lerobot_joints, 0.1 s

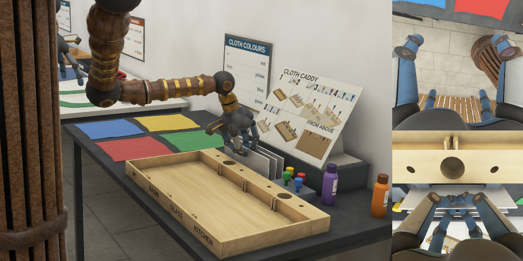R joints -57 45 90 96 -41 -71 -54, 735 -272 904, 35 -18 -92, 91 32 28, 7, tips 0 -14 177, 12 -4 176, -2 13 177, -13 2 177. L joints 89 69 -92 131 73 -102 156, 465 426 1109, 0 0 -100, 42 -91 0, 195, tips 0 110 179, 110 0 179, 0 -110 179, -110 0 179. Torso joints 504. Base. Camera -902 -1104 1521, 81 52 -29, 55 -84 3
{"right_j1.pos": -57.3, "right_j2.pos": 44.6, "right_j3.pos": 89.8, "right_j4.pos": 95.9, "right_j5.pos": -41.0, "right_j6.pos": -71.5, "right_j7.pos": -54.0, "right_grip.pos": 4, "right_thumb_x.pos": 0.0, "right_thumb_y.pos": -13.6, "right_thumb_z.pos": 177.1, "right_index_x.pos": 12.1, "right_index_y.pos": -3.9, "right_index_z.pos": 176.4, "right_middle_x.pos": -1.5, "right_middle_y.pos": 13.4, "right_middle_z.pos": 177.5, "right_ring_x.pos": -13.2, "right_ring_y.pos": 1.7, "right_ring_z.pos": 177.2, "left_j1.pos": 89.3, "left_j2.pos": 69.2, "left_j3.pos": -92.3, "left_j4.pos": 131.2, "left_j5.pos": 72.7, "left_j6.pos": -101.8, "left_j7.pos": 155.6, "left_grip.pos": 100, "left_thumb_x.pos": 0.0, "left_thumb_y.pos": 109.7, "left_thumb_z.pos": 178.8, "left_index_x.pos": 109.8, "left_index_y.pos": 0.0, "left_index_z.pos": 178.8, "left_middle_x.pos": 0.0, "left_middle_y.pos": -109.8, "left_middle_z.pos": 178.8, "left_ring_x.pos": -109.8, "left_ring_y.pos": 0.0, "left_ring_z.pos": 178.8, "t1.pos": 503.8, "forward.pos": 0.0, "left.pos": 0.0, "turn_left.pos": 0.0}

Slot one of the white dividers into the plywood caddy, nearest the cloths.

{"right_j1.pos": -56.9, "right_j2.pos": 44.9, "right_j3.pos": 89.3, "right_j4.pos": 96.4, "right_j5.pos": -41.2, "right_j6.pos": -72.1, "right_j7.pos": -54.3, "right_grip.pos": 0, "right_thumb_x.pos": 0.0, "right_thumb_y.pos": 2.5, "right_thumb_z.pos": 166.6, "right_index_x.pos": -9.0, "right_index_y.pos": 9.1, "right_index_z.pos": 162.4, "right_middle_x.pos": 2.8, "right_middle_y.pos": -11.6, "right_middle_z.pos": 160.0, "right_ring_x.pos": 11.7, "right_ring_y.pos": -6.3, "right_ring_z.pos": 159.4, "left_j1.pos": 89.3, "left_j2.pos": 69.2, "left_j3.pos": -92.3, "left_j4.pos": 131.3, "left_j5.pos": 72.7, "left_j6.pos": -101.8, "left_j7.pos": 155.6, "left_grip.pos": 100, "left_thumb_x.pos": 0.0, "left_thumb_y.pos": 109.7, "left_thumb_z.pos": 178.8, "left_index_x.pos": 109.8, "left_index_y.pos": 0.0, "left_index_z.pos": 178.8, "left_middle_x.pos": 0.0, "left_middle_y.pos": -109.8, "left_middle_z.pos": 178.8, "left_ring_x.pos": -109.8, "left_ring_y.pos": 0.0, "left_ring_z.pos": 178.8, "t1.pos": 503.8, "forward.pos": 0.0, "left.pos": -0.1, "turn_left.pos": 0.0}
